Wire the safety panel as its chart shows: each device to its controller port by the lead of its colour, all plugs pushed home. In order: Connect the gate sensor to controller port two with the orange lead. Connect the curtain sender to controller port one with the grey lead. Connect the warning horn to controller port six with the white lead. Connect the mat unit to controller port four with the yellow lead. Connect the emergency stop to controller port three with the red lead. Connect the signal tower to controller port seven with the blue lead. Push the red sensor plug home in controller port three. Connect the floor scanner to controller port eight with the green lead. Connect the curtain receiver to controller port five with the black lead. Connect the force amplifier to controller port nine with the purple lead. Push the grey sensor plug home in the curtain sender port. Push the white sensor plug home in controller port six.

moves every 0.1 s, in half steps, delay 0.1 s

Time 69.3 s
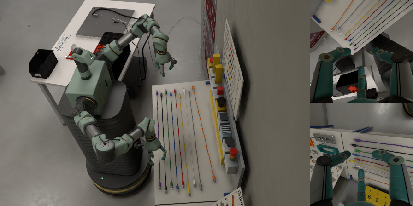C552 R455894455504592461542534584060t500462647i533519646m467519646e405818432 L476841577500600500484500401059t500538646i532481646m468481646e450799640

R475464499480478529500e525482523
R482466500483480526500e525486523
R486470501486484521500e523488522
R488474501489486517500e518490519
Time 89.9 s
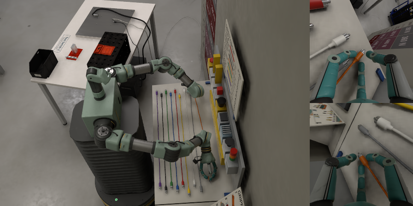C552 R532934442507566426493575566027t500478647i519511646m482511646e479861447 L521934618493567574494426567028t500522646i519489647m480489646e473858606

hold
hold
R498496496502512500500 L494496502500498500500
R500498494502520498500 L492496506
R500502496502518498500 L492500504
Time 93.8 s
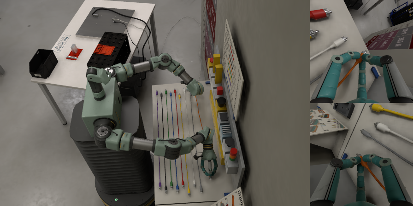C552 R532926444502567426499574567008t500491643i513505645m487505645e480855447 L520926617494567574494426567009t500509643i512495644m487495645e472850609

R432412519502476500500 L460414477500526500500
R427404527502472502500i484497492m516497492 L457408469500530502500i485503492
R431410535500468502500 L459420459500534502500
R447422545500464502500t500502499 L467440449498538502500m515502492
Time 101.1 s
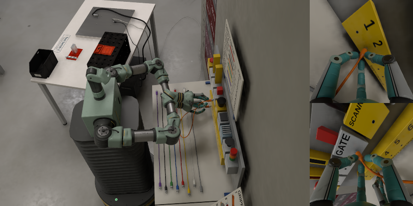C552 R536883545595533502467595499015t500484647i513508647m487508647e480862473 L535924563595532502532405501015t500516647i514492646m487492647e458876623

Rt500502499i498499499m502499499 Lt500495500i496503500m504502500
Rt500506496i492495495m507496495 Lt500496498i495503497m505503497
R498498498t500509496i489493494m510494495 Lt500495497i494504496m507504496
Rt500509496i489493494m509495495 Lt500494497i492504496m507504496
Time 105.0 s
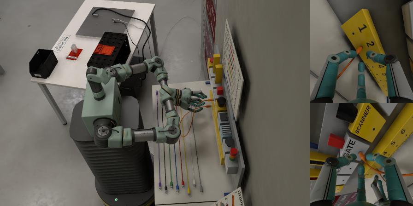C552 R529873541591541497459591503029t500478646i520511647m480511646e480861474 L528913562591541507541409505028t500522646i519489646m481489646e459872624

R450470421504516524500e509464462 L448448489498484524500
R448480409502516524500e517392428 L446448491498484524500
R442486391502516522500e514334400 L440448493496484524500e514488486
R436494381502516522500e498332396 L436446495496484522500e522474478
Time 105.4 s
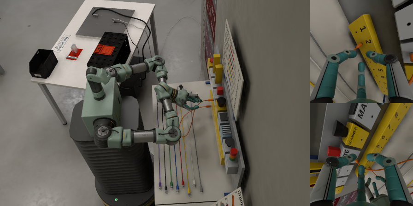C552 R520869527583554490446584509029t500478646i520511647m480511646e482846463 L519905561583554514553416511028t500522646i519489646m481489646e461870621

R432498377504516522500e482356398 L434450495498484520500
R434500379504516524500e472390401 L434448495498486520500e536426479
R438502381502518524500e468426405 L438452497498484520500e536388479
R448512385502522520500e472460413 L448462509498478518500e534374481
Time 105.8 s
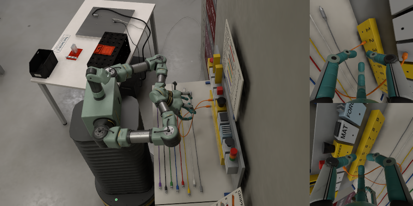C552 R509869506575564484437577515029t500478646i520511647m480511646e478824445 L507896560574565519562424518028t500522646i519489646m481489646e467859618

R462524391502528514500 L462478523500470514500e524382480
R478538402500538508500 L477498540500462508500
R490548410500542504500 L489512552500458504500
R500550414498546500500 L497518560502454500500e504448488
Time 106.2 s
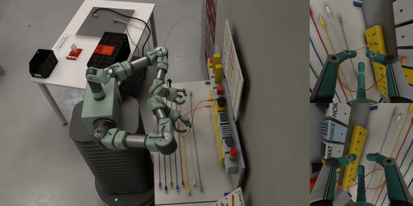C552 R503874487566570472435571527029t500478646i520511647m480511646e474820435 L501894565565570531563428530028t500522646i519489646m481489646e470841616

R502552414498546500500 L497520562502454500500
R502554414498546500500 L497520560502454498500
R500556412498546500500 L497522558502454500500
R500554414498546498500e497530474 L499520560502454498500
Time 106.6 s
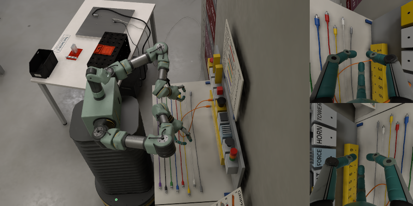C552 R503884471556570455446572543029t500478646i520511647m480511646e473821431 L500898577554569548552428546028t500522646i519489646m481489646e470834614

R502554414498546498500 L499520560502454500500
R502554414498546498500 L499522562502454498500
R502554414498546500500 L499522562502454498500
R502552414498546500500 L499520562502454498500
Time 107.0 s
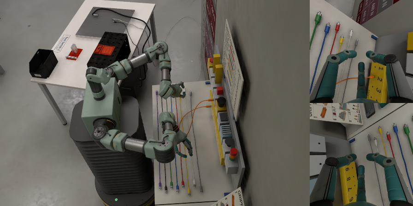C552 R503894455541569440461573556029t500478646i520511647m480511646e472826426 L500902588538568562536427558028t500522646i519489646m481489646e470833615

R502552416498544498500e491548466 L501522560502454500500
R506556420498544498500e493550472 L503526556502456500500
R509560428498542498500e496558480 L509534550502458500500
R521566444498538498500e504560498 L519546540502462498500
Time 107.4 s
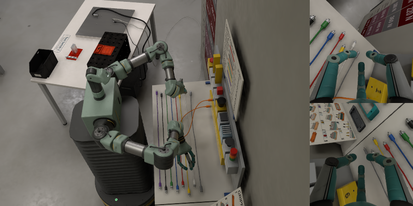C552 R504905440523568430478574564029t500478646i520511647m480511646e471834421 L500907599520567571519426565028t500522646i519489646m481489646e469835616

R531574463498534498500 L531558529500466498500
R542582483500530498500 L544574515500470498500
R546582495500526500500 L548578507500474498500e517588460
R542568501500520500500 L542570501500480498500
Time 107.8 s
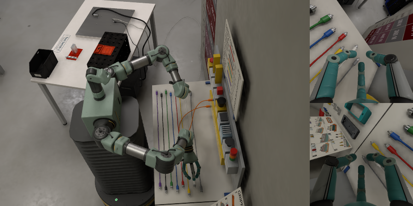C552 R510918433508567426493574567029t500478646i520511647m480511646e473846425 L506918604504567574504426567028t500522646i519489646m481489646e472846611

R530550503500514500500 L530550501500486498500
R514526502500506498500 L514526498
hold
hold
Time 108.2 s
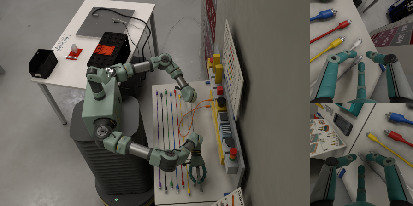C552 R515927434501567426498574567029t500478646i520511647m480511646e475853430 L512927604498567575498425566028t500522646i519489646m481489646e473853607

hold
L498496500500500500500
hold
hold
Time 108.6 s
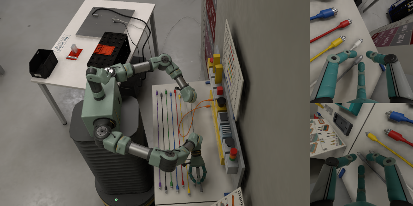C552 R515927434502567426498574567029t500478646i520511647m480511646e475853430 L511927604498567575498425567028t500522646i519489646m481489646e473853607

R519508472 L522510506500506500500
R535520451 L544522513500510500500
R535526449 L542528513
R520522474 L524522506
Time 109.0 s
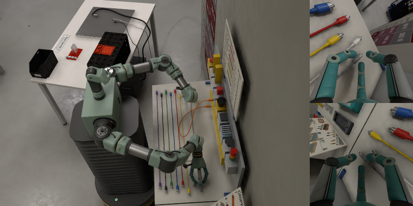C552 R519930428502567426498574567029t500478646i520511647m480511646e473857428 L516930605500567575501425567028t500522646i519489646m481489646e473858606

R510514494 L508514502500502500500
R508510502 L504512500
R510508502i499500500 L504510500
R512508502 L506510500
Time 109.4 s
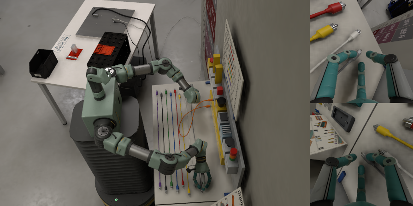C552 R521933426502567426498574567029t500478646i520510646m480511646e473860430 L519933605501567575501425567028t500522646i520490646m481489646e473861605

R510508500 L506506500i499498501
R508506500 L504504498
R500504502 L498502498
R494504506t500503500i498499500m503499500 L492504496t500498500i497501500m502501500
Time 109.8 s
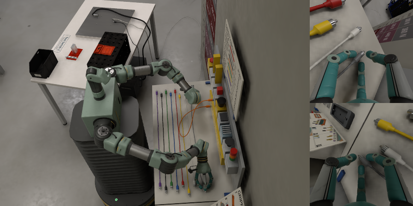C552 R524935426502567426498574567028t500478646i519510646m481511646e474861431 L520934605501567575502425567028t500522646i519489647m481489646e473862603

R492506506t500503499i496499499m503499499 L490506496t500497499i495502498m504502499
Rt500508497i490496496m509496496 Lt500492497i490505495m510505496
Rt500512495i485493493m515494493 L496504500t500488495i485507492m515507493
Ri486494493m514494494 Lt500489495i487507493m514506493
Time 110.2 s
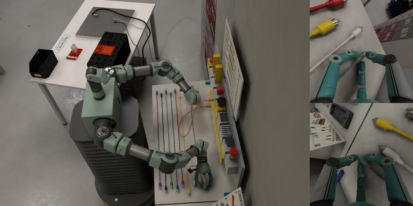C552 R523936427502567426498574567016t500483645i514506644m485506644e474862432 L519936605501567575502425567016t500516645i513493644m485493644e473863603

Lt500505503i504496503m497496503
Rt500494503i501503501m498504502 Lt500507503i502496502m499495502
Rt500498501i495500498m504501499 L496496500t500501501i495500499m505500499
Rt500504499i489496495m510498496 Lt500492496i488505494m512504494
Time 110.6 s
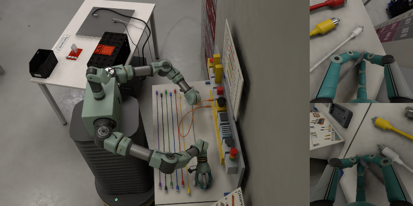C552 R523936427502567426498574567013t500486644i514506644m485505644e474862432 L519936605501567575502425567017t500517645i514494645m485494645e473863603

Rt500508496i486494493m513495493 Lt500489496i486506493m514506493
Rt500507497m513495494 Lt500492497i486506493m514505493
Lt500495498
Ri487495493m513497494 L498494500t500496498m514504493
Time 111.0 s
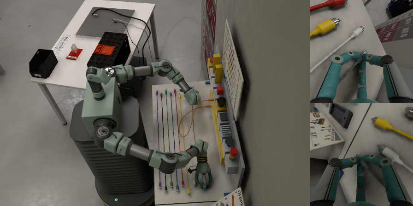C552 R523936427502567426498574567010t500489643i512505644m486504644e474862432 L519936605501567575502425567009t500510643i513495644m487496644e473863603

R496488502i486495493 L498486500
R496476504m514497493 L498474498
R498456506 L496458494
R498448508t500503499 L496448490m514503493
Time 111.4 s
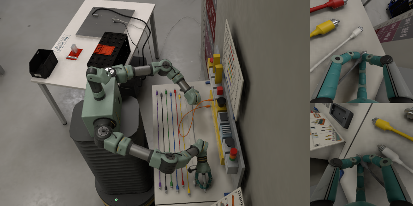C552 R523934427502567426498574567009t500490643i512505644m486504644e474860431 L519934605501567575501425567009t500510643i513495645m487496644e473860604

R496458508 L496458492i486505492
Rm514498493
R496492502
Lm515503493
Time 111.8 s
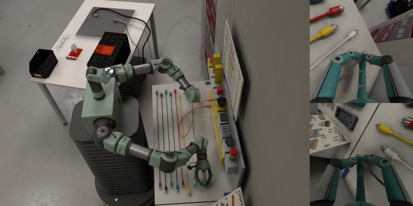C552 R523928429502567426498574567009t500490643i513505644m487504644e474856430 L519928603501567575502425567009t500510643i513495644m487496644e473857604

Ri485495492
R498496500 Li486504492
Rm515498493
R488492502 L486492498500502500500m515502493
R468484503500496498500 L468484495500504500500
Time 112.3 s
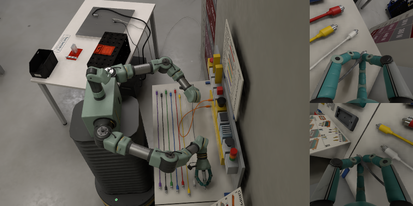C552 R523928428502567426498574567009t500490643i513505644m487504644e474856430 L519928603501567575502425567009t500510643i513495644m487496644e473856605

R438470507502492498500 L440470493500508500500i485504493
R408458508502488498500m515499493 L410458488500510500500
R388448510502486498500 L388450486498512500500
R380446510502484498500 L378446486498512500500t500497499i485504492
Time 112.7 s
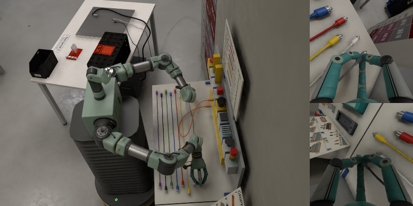C552 R512923430507567427495574567009t500490643i513505644m487505644e471848421 L509923602505567574505426567009t500510643i513495645m487495644e472847611

R378446510502484498500e485460474 L378446486500512502500e490434522
R380448510502484498500i484495492e477442468 L380446488500512502500
R388450518502484498500e488444486 L390450488500512502500i484505492
R403452528504482498500t500502499 L404450490500514502500m516502493
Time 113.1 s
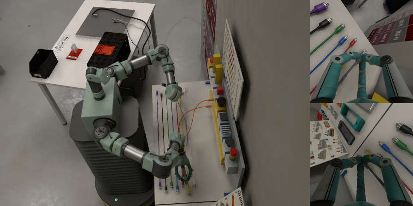C552 R491914432516568429490573568009t500490643i513505645m487505644e467837414 L488914599512567573511426567009t500509643i513494645m487495645e470835615

R429458553504478498500i484495491 L430454495500518502500
R458466579504472496500 L460456499500522502500m516502492
R484472604504468496500m515499493 L488460506500524502500t500498499i484505491
R504478620504466494500e548482605 L508462508500526502500
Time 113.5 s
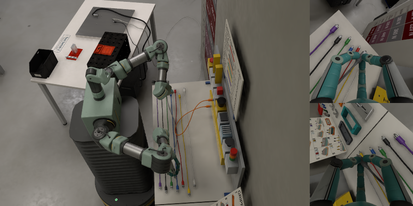C552 R480907441529570434481571567009t500490643i513505645m487505644e471829424 L477906598520568571519426565009t500509643i513494645m487495645e468827615

R516480628504466494500e544490607 L518462510500528502500
R517482632506464494500i483496491e536498605 L522462510500530500500i484504491
R519482632506464494500e528500601 L522462510500530500500m516502492
R517482630506462494500e522502590 L520462510500530500500
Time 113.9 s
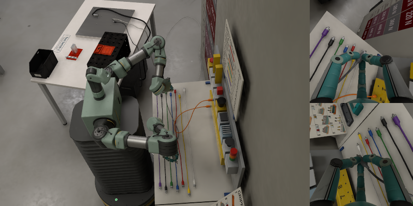C552 R483904465544570444469570564009t500490643i513506645m487505644e478827444 L480900600532568566531427561009t500509643i513494645m487495645e464825623

R520480628506462494500e514508588 L520464510498530500500
R520480628506462494500t500501499m516499493e513512576 L522462508498530500500
R520482628506462494500i483495490e509522572 L524464508498530502500
R520482628506464494500e509528562 L526464508500530500500i483504491
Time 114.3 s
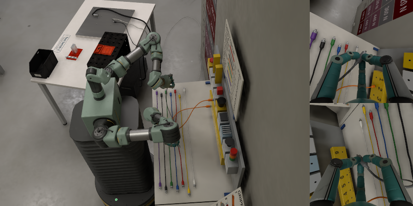C552 R487901488558570458458570558009t500490643i512506645m487505644e481827460 L485894601543569558542428555009t500509643i513494645m487495645e456827633

R520482628508462492500t500501500e505534560 L526464508500530500500t500499499
R520482628508462492500e505542552 L526462508500530500500m517501492
R520482626508462492500 L526462509500530500500
R520482624506464494500e501542546 L524462508500530500500
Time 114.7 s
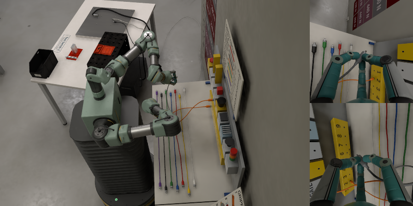C552 R492898512568569475448570549009t500490643i512505644m487505644e482833471 L490887603552570549552428547009t500510643i512494645m487495645e447833642

R520482626506462494500e499550544 L520462508498530500500
R520482626506462492500e499564542 L516462508498530500500t500499500
R520482626508462492500i482496490 L516462510498530500500
R522480626508462492500 L520460508500532500500
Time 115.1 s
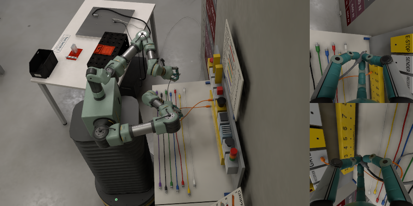C552 R496895536574567494440570539009t500490643i512505644m487505644e481842479 L494881605560570538560429537009t500510643i512494645m487495645e438837650

R524486622508464494500 L524464506500532500500
R530492617508466492500m517499492 L530466501500532498500
R542504605510472492500e483584528 L542470491500532496500
R556522589512480492500 L558474475502534494500
